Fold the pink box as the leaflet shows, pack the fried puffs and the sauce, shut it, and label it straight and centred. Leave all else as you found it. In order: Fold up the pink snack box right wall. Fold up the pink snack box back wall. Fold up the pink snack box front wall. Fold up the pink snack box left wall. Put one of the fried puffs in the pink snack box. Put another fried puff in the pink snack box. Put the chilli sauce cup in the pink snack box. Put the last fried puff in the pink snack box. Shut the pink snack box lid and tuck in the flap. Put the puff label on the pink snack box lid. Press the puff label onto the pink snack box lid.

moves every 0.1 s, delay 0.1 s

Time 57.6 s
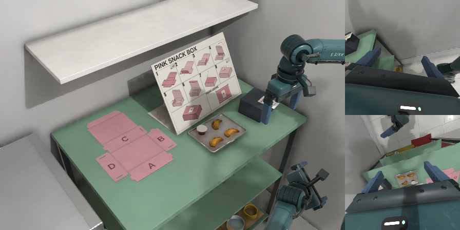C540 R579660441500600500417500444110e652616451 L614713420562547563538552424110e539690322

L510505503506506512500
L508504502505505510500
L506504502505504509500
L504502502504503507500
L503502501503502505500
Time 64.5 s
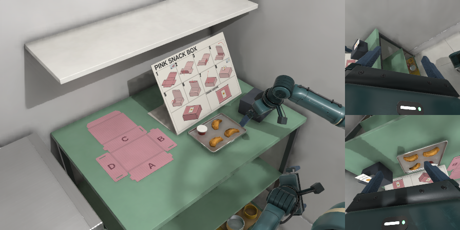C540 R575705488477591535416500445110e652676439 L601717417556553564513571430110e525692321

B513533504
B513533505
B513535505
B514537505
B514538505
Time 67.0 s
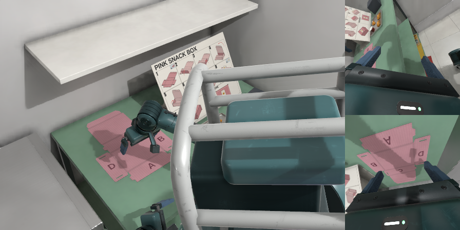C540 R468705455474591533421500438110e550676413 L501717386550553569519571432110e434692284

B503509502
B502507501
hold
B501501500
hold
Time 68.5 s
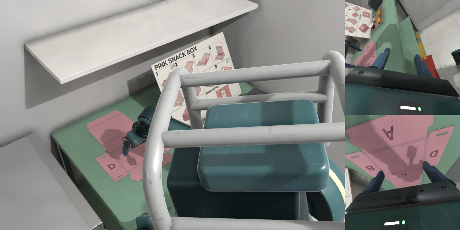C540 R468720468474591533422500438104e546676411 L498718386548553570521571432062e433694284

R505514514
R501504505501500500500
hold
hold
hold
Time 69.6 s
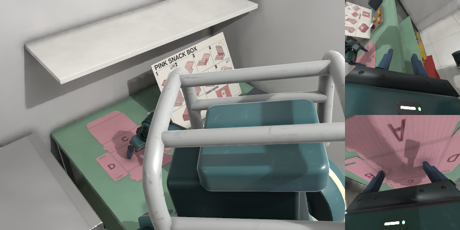C540 R470731473474590534421500438104e544677410 L500719387548553570521571433050e434695284

hold
hold
R506505492499502499500
R517506478498507499500
R526507467496510498500
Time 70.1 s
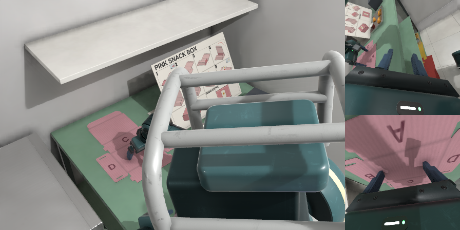C540 R471731471475590535420500441104e545678410 L500719387548553570521571433050e434695284

R529507463496511498500
R529508463496511498500
R529508463495511498500
R530508461495512498500
R529508462495511498500
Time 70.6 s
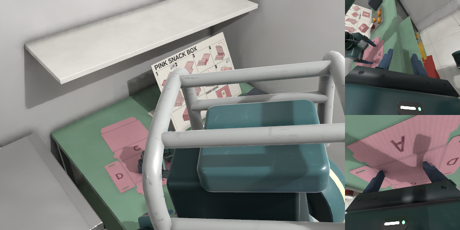C540 R485731452483592535410500457104e561687404 L500719387548553570521571433050e434695284

R523508470495509498500
R512508485
hold
hold
R499497505497498499500
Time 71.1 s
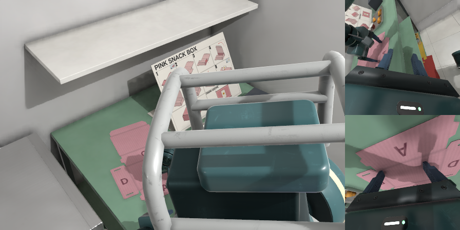C540 R491731443488593534406500466104e568690400 L500719387548553570521571433050e434695284

R494488514497495499500
R486487527498492500500
R482493534498490499500
R480497538499488499500
R480499536499488500500
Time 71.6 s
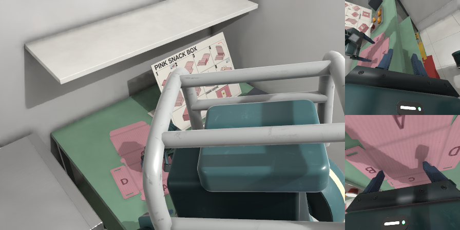C540 R485727456486595528411500454104e561685406 L500719387548553570521571433050e434695284

R488499522499493500500
R496499507
hold
hold
hold
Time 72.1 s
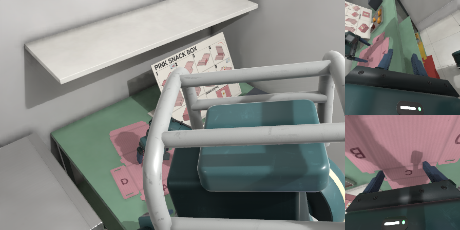C540 R481727463483595526416500446104e553681409 L500719387548553570521571433050e434695284

R500501500
R499509502
R497516503500499500500
R497514501
R499507500
R500506499
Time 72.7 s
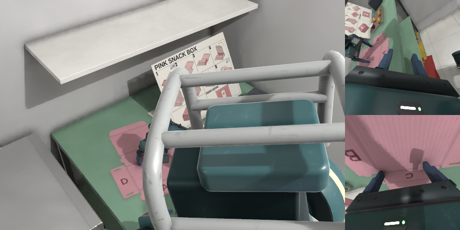C540 R481731464483595526416500446104e552681409 L500719387548553570521571433050e434695284

hold
hold
R506506492499502500500
R516506478497505499500
R525507467496507498500
R528507464495507498500
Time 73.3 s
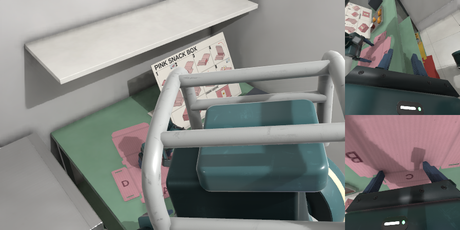C540 R484731459485595526414500449104e555683407 L500719387548553570521571433050e434695284

R528507464494507498500
R528507463494508498500
R527507463494508498500
R527506463494508498500
R528507464494508498500
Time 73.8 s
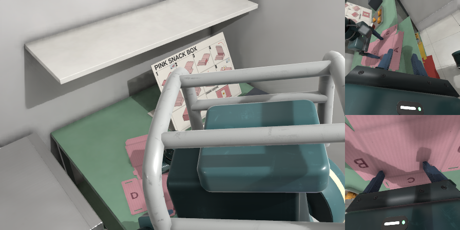C540 R498731440491597522408500461104e570689401 L500719387548553570521571433050e434695284

R527507464495508498500
R522507470495507498500
R512506484
hold
R502506497
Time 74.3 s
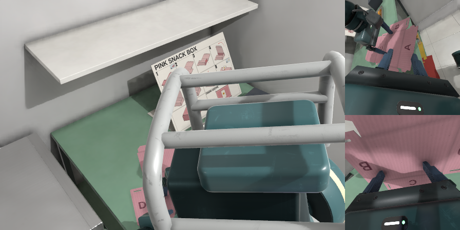C540 R507732427494598518405500470104e580692395 L500719387548553570521571433050e434695284

hold
L499510500500501500500
L497528499500502500500
L494534504500502500500
L493528512
L493516517500501500500
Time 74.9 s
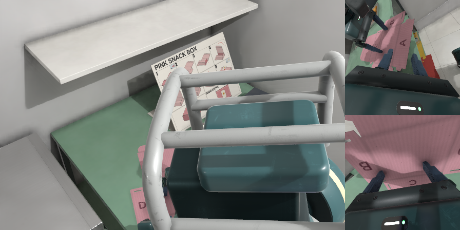C540 R507732427495598518405500470104e580692395 L498728387549553569520571432050e434695284

L494505518
R502505498 L495495515497500500494
L498487509493500498500
L498484508489500496486
L498487510483500495500
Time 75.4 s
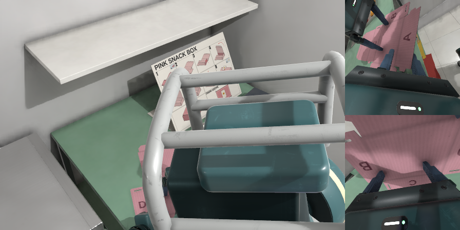C540 R507732427494598518405500470104e580692395 L496730395551556566520567428045e432692293

L497493510479500494500
L497498509478500493500
L498501508478499494466
L498501508478500494500
L498501507477500493500
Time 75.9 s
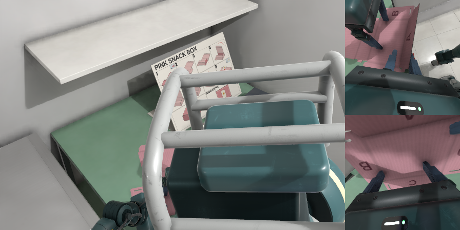C540 R507732427495598518405500470104e580692395 L495727399557570542525534409025e430685308

L498501505478500493500
L499499503483500495500
hold
hold
hold
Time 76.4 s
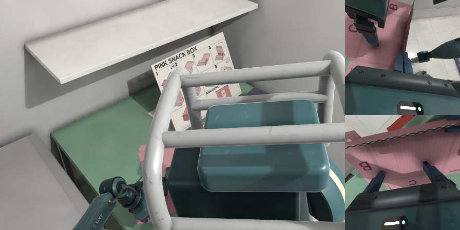C540 R507732427495598518405500470104e580692395 L494727401564575517526500403001e435680321

R501506497
L500499502500499500500
hold
R501505497
hold
R501501497
R501492497
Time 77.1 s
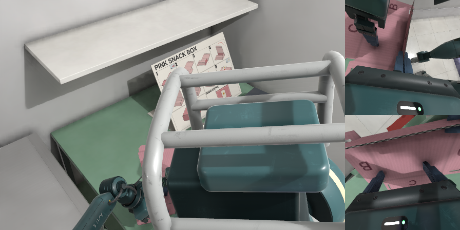C540 R507732427495598518405500470104e580692395 L494727401564575517526499403001e435679321

R507485500499500500460 L499500501
R516483505500500500460
R528490504497501503460
R538498501493501509460
R545504498490501513460
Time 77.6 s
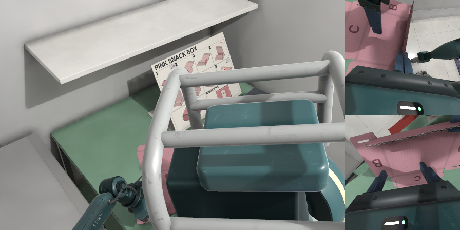C540 R514726428493599515405498470085e587689396 L494727401564575518527500404001e435679320

R549505496488501515460
R549505496488500515460
R549504496488500515460e543481465
R539512496490501514460e526493466
R522526496493501511460
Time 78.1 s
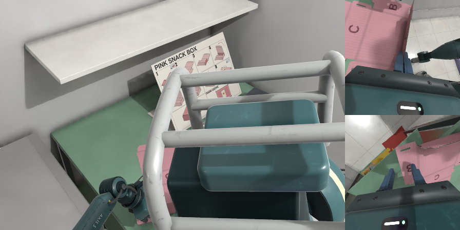C540 R540728425466594495410466474040e616678380 L494727401564575518527500404001e435680320

R501532496495501511500
R483528493495500513500
R476513492496500513500
R480493495497500511500
R486479497498500508500
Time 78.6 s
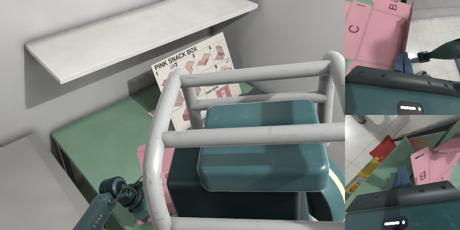C540 R539740422445582486421443479000e614684371 L494727401564575518527500404001e435680320

R490470498499500506500
R488468496498500506500
R483470495498500507500
R481477495498500507500
R482486495
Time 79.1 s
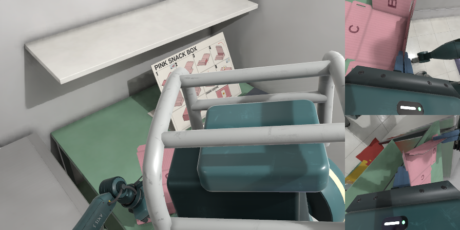C540 R531725421434573483429432481000e614684371 L494727401564575518527500404001e435680320

R487494496
R494499498
hold
hold
R512499512501498495500 L501483500
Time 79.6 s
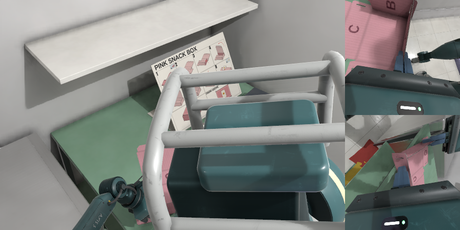C540 R526722419432571483432429482000e613685372 L494727401564575518527500404001e435680320

R521497525502496491500 L501466500
R512496533501495494500 L500461500500498500500
R497496537500495499500 L499464498500495500500
R486496539499494502500 L498471496500489500500
R481495540499494504500 L499477495500484500500
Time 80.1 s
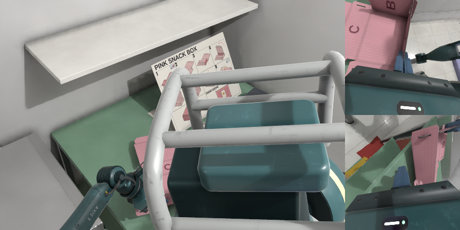C540 R530720432438576479428435476000e610681384 L494712401563575520531500405001e430675320

R479494540499494505500 L499488497500489500500
R479495541498494505500
R479495542498494504500 L500500500
R478495537498495505500
R473498515496497511500
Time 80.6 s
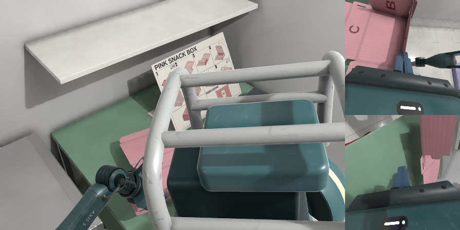C540 R520718455436570469437428471000e589680405 L493706400559575530545500411001e426674317

R469503493493499515500
R469504485494500511500
R473500486498501505500
R480493490
R486485494
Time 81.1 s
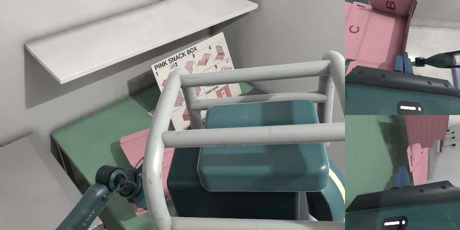C540 R505718455425554462452416475000e575683407 L493706400559575530545500410001e426674317

R491479497
R494476497500498500500
R495474493500493500500
R495474488500489500500
R496476483499486500500
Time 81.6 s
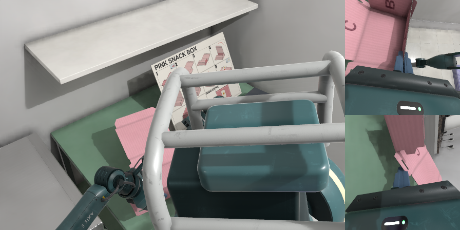C540 R501707453427555460452416473000e575681408 L493705400559574532546502411001e426674316

R498479480499484500500
R500484481499487501500
R500489483500491501500
R500493482499493500500 L504503500497503501500
R501497485499494500500e505499500
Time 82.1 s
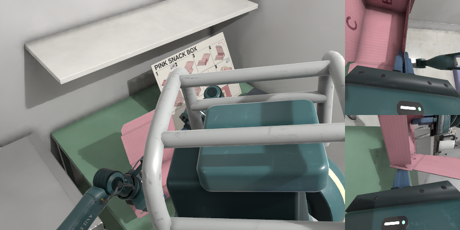C540 R501698445437554444460416463000e572678411 L493705399559573533547502412000e425675315

R503498492
hold
hold
hold
R516497516500506500500
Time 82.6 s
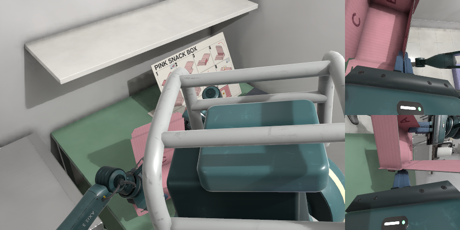C540 R501697440440554441462416462000e574678411 L494706399560574530545501411001e426674317

R532495530501512499530
R536494525505514496500
R529494510510513493500
R521494493516512490500 L499500500499500501500
R515493480521510487500 L499500500497500502500
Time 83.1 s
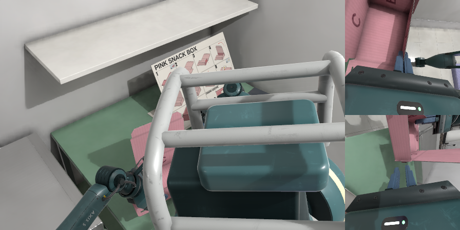C540 R516694449434565461448424462021e587676409 L493706400559575530545500411001e426674317

R513492474523509484500 L500499500497499502500
R512491472524509484500 L500500500497499502500
R507494471523509482500 L499500500497500502500
R500498473519508479500e500486510 L499499500497500502500
R494503476516507477500e476497520
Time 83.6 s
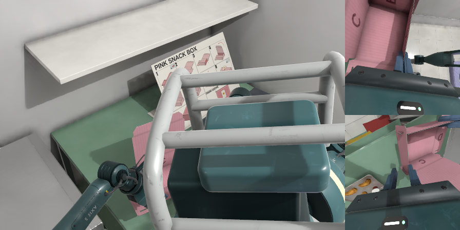C540 R521691434457590505421466449030e608667401 L493706400556579526546497411001e427672320

R489507479514507477500
R490514486509505484500e467507517
R495522493505503491500e487501508
R500529497 L500500500
R500530499
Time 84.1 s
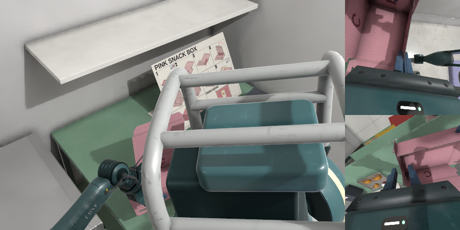C540 R517698426487596525411500455030e595668410 L493706400555579525546496411001e427672320

R500521499
R500508499500500500470
R500501500
hold
hold
